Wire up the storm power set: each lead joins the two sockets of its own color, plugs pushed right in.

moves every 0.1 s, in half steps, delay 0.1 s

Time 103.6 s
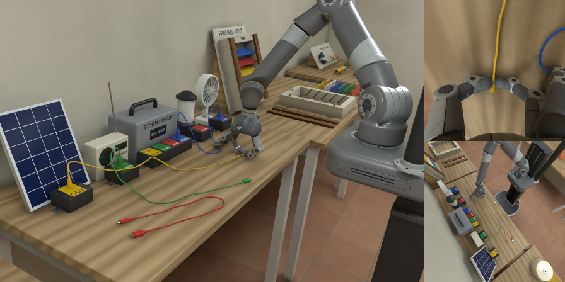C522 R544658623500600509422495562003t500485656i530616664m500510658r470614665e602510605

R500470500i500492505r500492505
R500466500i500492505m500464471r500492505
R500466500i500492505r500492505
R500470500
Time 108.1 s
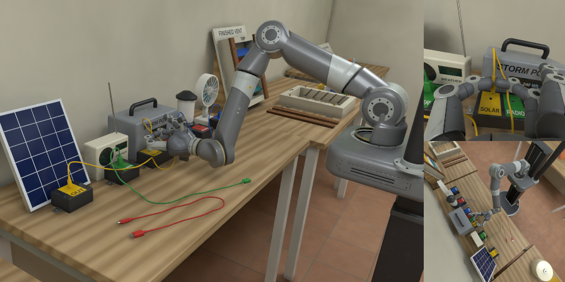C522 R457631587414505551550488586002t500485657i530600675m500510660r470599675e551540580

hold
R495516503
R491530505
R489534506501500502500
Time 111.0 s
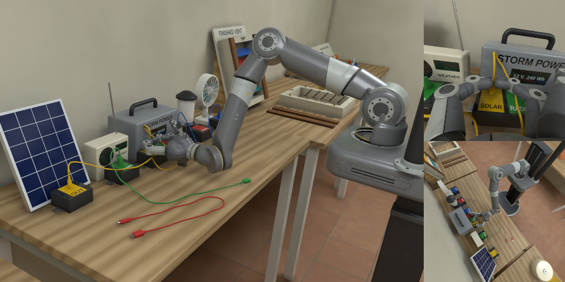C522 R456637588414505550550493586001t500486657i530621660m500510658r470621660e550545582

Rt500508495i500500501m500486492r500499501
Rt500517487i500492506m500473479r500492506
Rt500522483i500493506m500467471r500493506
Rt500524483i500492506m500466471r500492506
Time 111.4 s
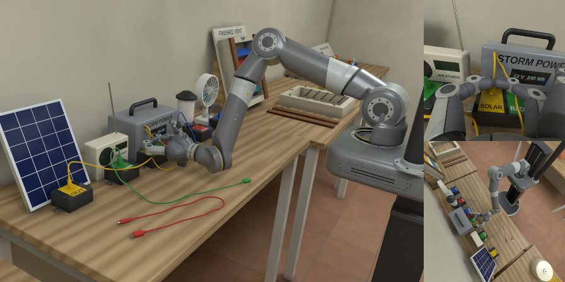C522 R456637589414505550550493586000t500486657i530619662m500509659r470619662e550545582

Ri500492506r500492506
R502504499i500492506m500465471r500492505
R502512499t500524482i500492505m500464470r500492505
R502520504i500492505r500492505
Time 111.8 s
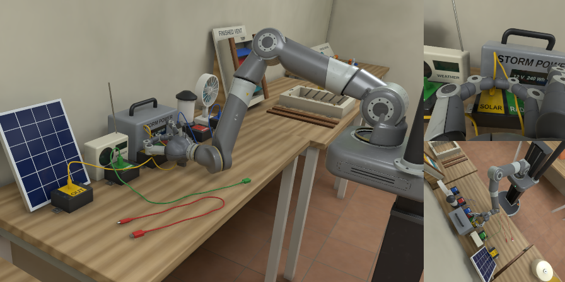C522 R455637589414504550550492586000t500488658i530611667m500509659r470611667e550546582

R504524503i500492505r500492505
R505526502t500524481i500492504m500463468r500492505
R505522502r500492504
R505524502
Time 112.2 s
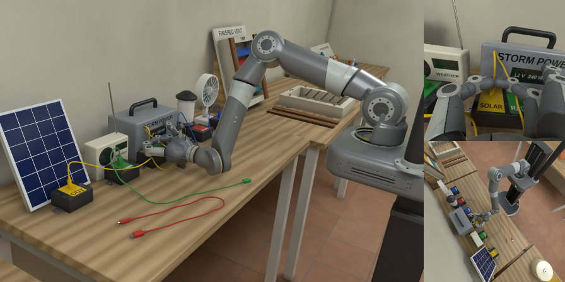C522 R455638589414503550550493586000t500488658i530601674m500509660r470601674e549548583

Rt500525481i500496502
Ri500496502r500497501
hold
hold
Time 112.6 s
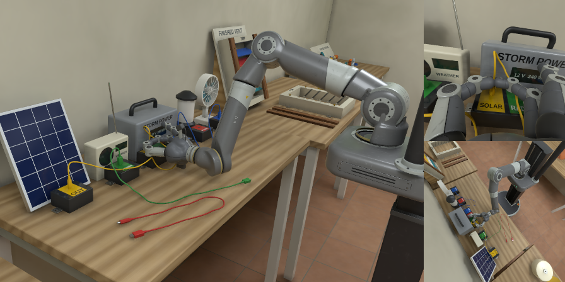C522 R455638589414503550550493586000t500488658i530596676m500509660r470596676e549548583

R503512501t500522483i500502499m500466472r500502499
R501502502t500510492i500514493m500482486r500514493
R500500500t500494499i500520488m500503497r500522487
Rt500489501i500520488m500512500r500520488
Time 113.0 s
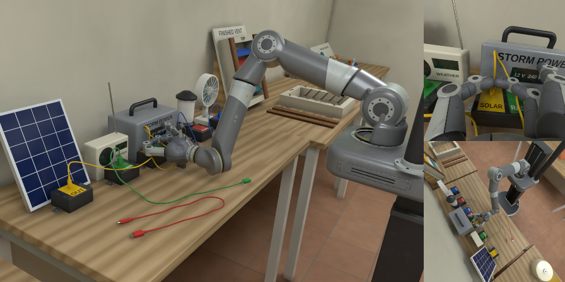C522 R455638589414504550550493586000t500488658i530602673m500509660r470602673e549547582

R502498499502500499500t500488501i500515489m500514500r500516489
R504496498504500498500t500491500i500512490r500512491
R523494488504500498500t500496499m500504500
R547492473
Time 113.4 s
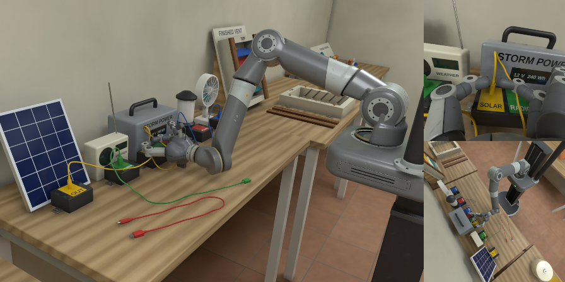C522 R456638588414504551550491586021t500477658i530621660m500521660r470623659e550546582

R567488460
R580482450499502498500t500497500m500503500e509480504
R580464442493506490500e516448492
R567438435487512480500e529408478
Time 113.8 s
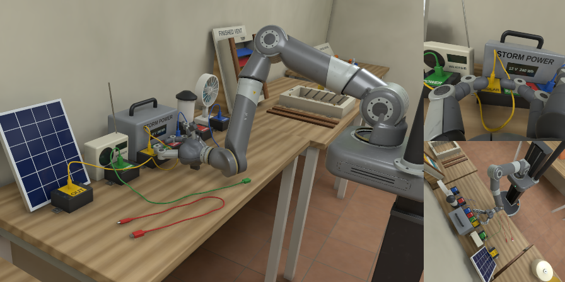C522 R472635579414507551550490586023t500476657i530624657m500522660r470623658e553539583

R538418439480522472500e542382460
R508412443476532468500e548382450
R491426437470538466500e537412446
R485444429469540467500e518448449
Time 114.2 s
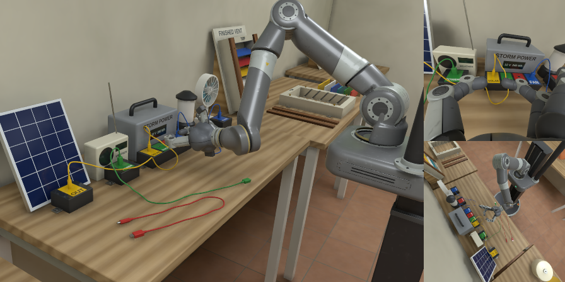C522 R478618566429532562563491577027t500474657i530624657m500524660r470623658e561516573

R482464424465542469500e497478452
R480478420462546471500e479502452
R480488420459548474500e468518456
R482494424458548477500e465528460
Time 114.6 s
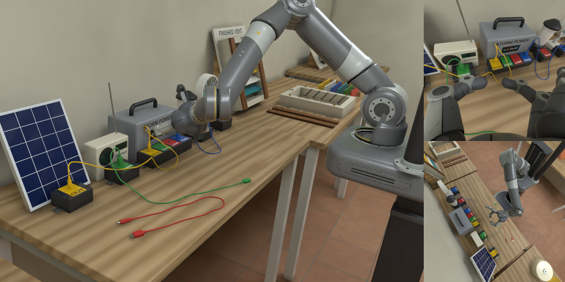C522 R476612550461563568583492555027t500474657i530624657m500524660r470623658e558515563

R481496426457548482500e464532462
R481496431456548485500e467534468
R483496434456550490500e472534472
R485498433456552494500e475534479
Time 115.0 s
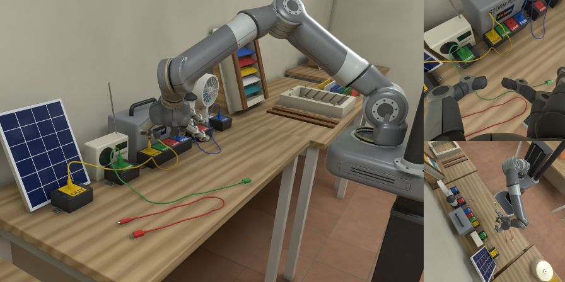C522 R473611534494586551597493523027t500474657i530624657m500524660r470623658e551522555

R485498433459552499500
R487498432459552504500e485526501
R488500431461552507500e485534524
R487500430464554508500e488540536
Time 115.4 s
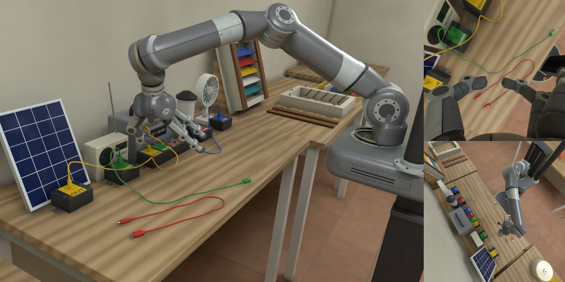C522 R470611518509597522599495485027t500474657i530624657m500524660r470623658e547529555

R486502426467554511500e488540538
R486502419474556514500e493532529
R489504411480556513500e495514503
R488512405485554510500e495500473
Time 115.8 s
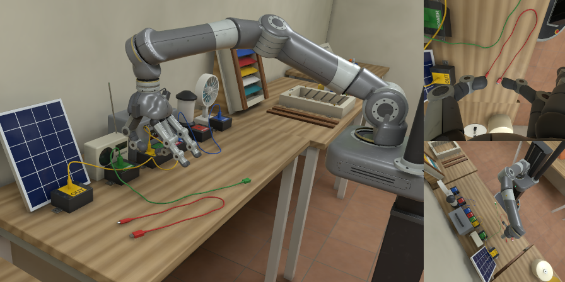C522 R467611500504600497584495447027t500474657i530624657m500524660r470623658e545535559

R486538406493550508500e488508452
R486568414498546505500
R488590436499536503500
R494598458499524503500
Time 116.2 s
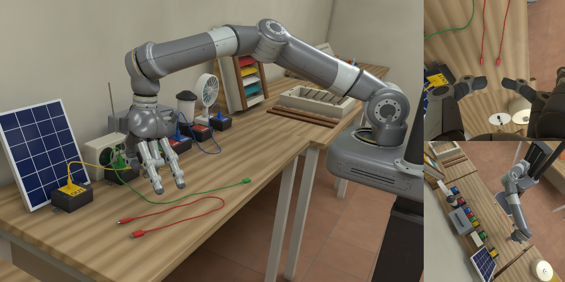C522 R464622481498600492560495420027t500474657i530624657m500524660r470623658e541540547

R497592472499512503500
R498580479
R496564484
R498546488
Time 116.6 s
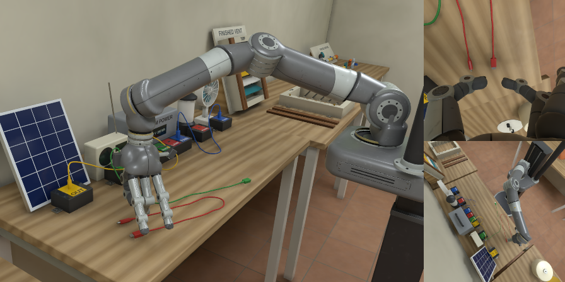C522 R463641474497600492553495415027t500474657i530624657m500524660r470623658e538549542

R500526496
hold
R500500500
hold
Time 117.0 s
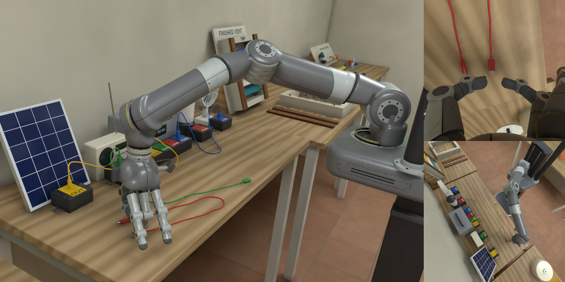C522 R463646473497600492553495416027t500474657i530624657m500524660r470623658e537550541

R500500500
R508512507500492500500e498512517
R518530517500482500500e498514530
R520544521500482500500e498518530
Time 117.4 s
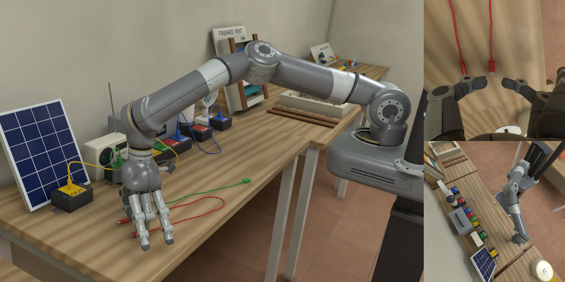C522 R465649475497600492559495419027t500474657i530624657m500524660r470623658e537552544

R518548517500486500500e498518522
R512544510500492500500
R506530503
R503516501
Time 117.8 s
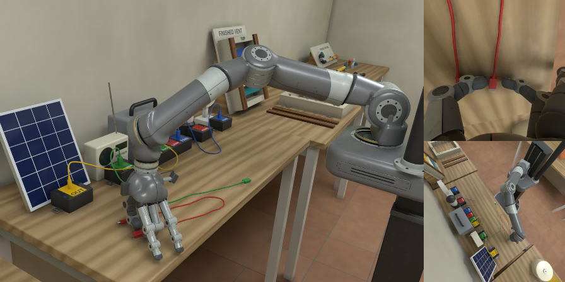C522 R467658477498600492564495423027t500474657i530624657m500524660r470623658e537556547

Rt500499501
hold
Rt500505501m500495500
Rt500504501
Rt500504501
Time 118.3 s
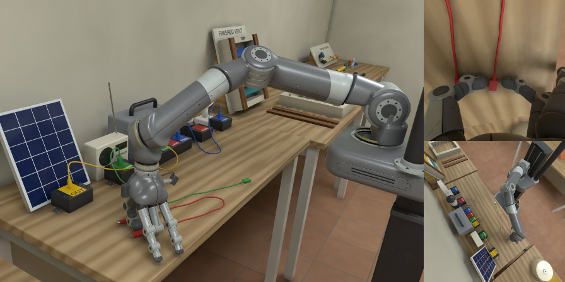C522 R467658477497600492564496423024t500475657i530624657m500523660r470623658e537556547

R502506499t500503501m500495500
Rm500495500
Rt500502501
Rt500503501m500495500
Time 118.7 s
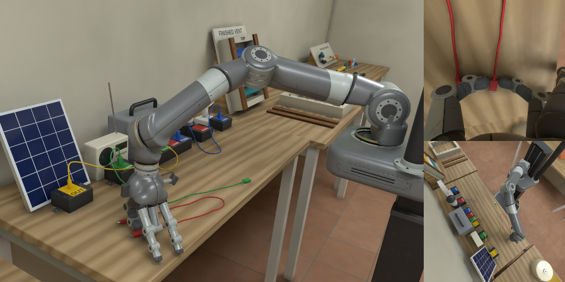C522 R467658477497600492564496423015t500479657i530624657m500517660r470623658e537556547

Rt500505497i500498502m500489494r500500499
Rt500514492i500495504m500476484r500497503
Rt500522485i500493506m500466472r500493505
R502502499i500492506r500492506
R502496499t500523487i500492506m500465474r500492506
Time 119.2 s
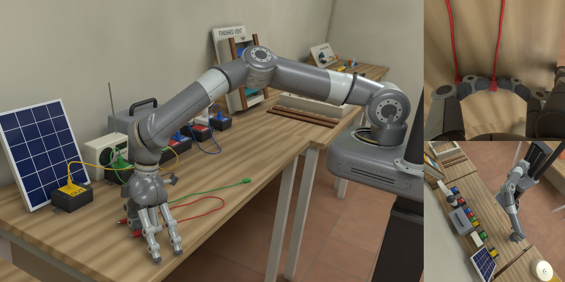C522 R467658477497600492564496423011t500481656i530619661m500515658r470617663e537556547

R502488499i500492506r500492505
R500478500i500492505m500464473r500492505
R501472502t500522486i500492505m500464472r500492505
R500466500i500492505r500492505
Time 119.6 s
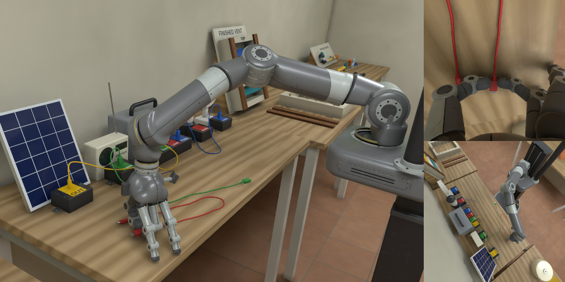C522 R467655477498600492564495423010t500482657i530610668m500515660r470608670e537553547

R500464500i500492505r500492505
R500468500i500492504
R500476500i500492504
R500486500i500493504
